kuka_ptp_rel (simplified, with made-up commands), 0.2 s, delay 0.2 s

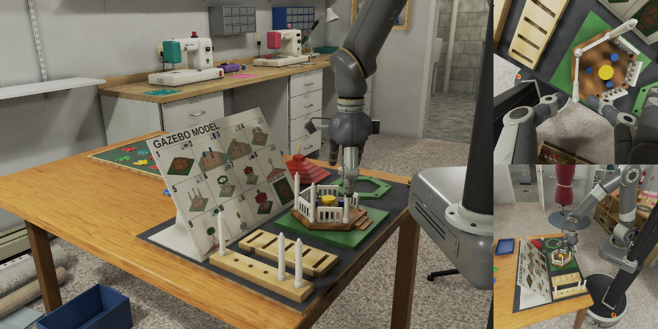R joints -62 16 -26 132 2 41 23, 364 234 146, -2 0 -100, 99 -15 -2, 40, tips 0 -32 175, 30 124 157, 0 31 178, -30 124 157. Torso joints 696. Base. Camera -574 468 527, 94 1 -33, -1 -100 -4

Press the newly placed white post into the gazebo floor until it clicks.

PTP_REL {A1 3.70, A2 2.80, A3 0.42, A4 -4.04, A5 0.89, A6 4.93, A7 -5.85}
GRIP(39.9)
